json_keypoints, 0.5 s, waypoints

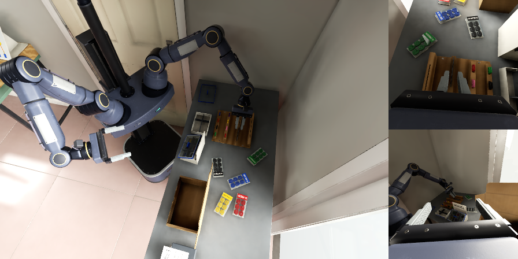R 385 -219 393, 39 90 -16, 90 -41 -12, 110. L 586 319 86, 31 -47 -83, -84 -55 0, 20. Base. Camera 869 -263 1131, -38 32 -87, 70 71 -4
{"right": {"points": [338.2, -327.8, 412.9, 326.8, -192.4, 400.9, 444.2, -246.2, 385.9]}, "left": {"points": [549.4, 375.7, 185.2, 569.7, 308.3, 86.0, 603.1, 330.1, 86.0]}, "base": [0.0, 0.0, 0.000]}

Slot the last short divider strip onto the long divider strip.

{"right": {"points": [338.0, -328.2, 412.8, 326.5, -192.7, 400.9, 444.0, -246.4, 385.9]}, "left": {"points": [554.9, 376.4, 149.8, 573.2, 309.0, 50.2, 607.2, 329.9, 50.3]}, "base": [-0.1, -0.1, 0.000]}
